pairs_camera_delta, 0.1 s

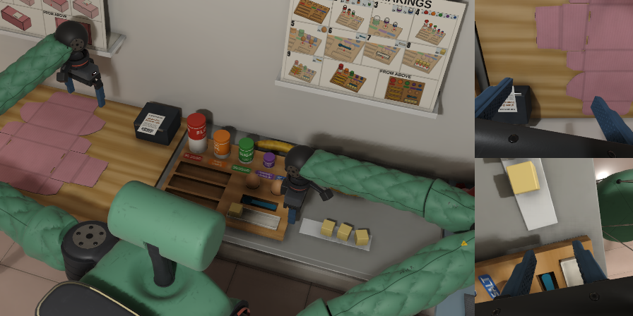R 163 153 1616, -1 68 73, -35 68 -64, 51. L -451 -187 1699, -1 68 73, -85 -39 35, 110. Camera 1359, 1 -68 -73

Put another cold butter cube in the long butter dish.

R: position x=+49 y=+9 z=-4 rotation rx=+0.4 ry=+0.6 rz=+0.3 | L: position x=+0 y=+0 z=+0
